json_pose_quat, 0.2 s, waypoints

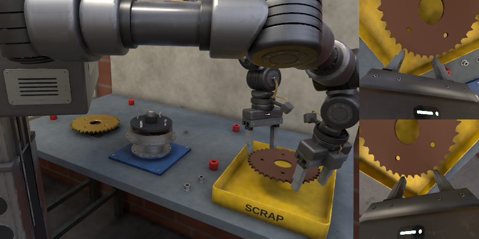R 639 -241 83, -3 18 -98, 99 17 0, 71. L 607 -49 81, 3 -18 -98, -99 -16 0, 71. Base. Camera 206 -772 471, 19 91 -36, 98 -19 3
{"right": {"position": [0.639, -0.241, 0.083], "rotation": [0.068, -0.643, -0.760, -0.059], "gripper": 0.071}, "left": {"position": [0.607, -0.049, 0.081], "rotation": [0.059, 0.760, -0.644, 0.068], "gripper": 0.071}, "base": [0.000, 0.000, 0.000]}

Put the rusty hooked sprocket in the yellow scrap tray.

{"right": {"position": [0.638, -0.230, 0.071], "rotation": [0.078, -0.641, -0.761, -0.066], "gripper": 0.070}, "left": {"position": [0.608, -0.055, 0.070], "rotation": [0.066, 0.760, -0.642, 0.079], "gripper": 0.070}}
